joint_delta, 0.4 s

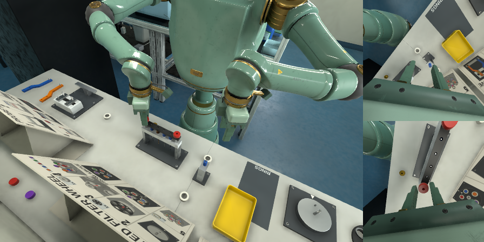R joints 80 17 -93 86 110 -99 159, 455 -46 151, -1 0 -100, 85 53 -1, 31. L joints 67 50 -67 114 118 -122 -138, 411 231 212, 1 0 -100, 86 51 1, 42. Torso joints 484. Base. Camera 809 280 642, -61 -31 -73, -50 87 5

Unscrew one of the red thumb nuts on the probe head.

R457503561505482441023469 L501500500501501500501500 B500500500
